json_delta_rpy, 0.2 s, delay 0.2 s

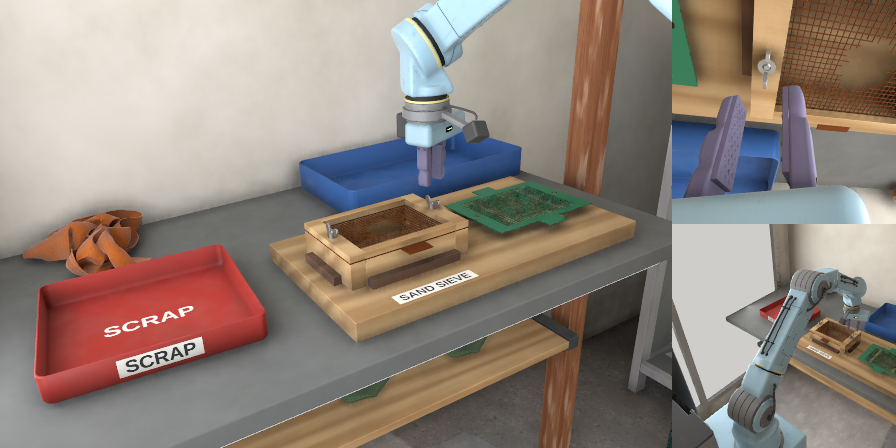R 675 45 937, 0 0 -100, -37 93 0, 27. Camera 3 541 1230, 82 -41 -40, -48 -88 -7

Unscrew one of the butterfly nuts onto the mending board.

{}
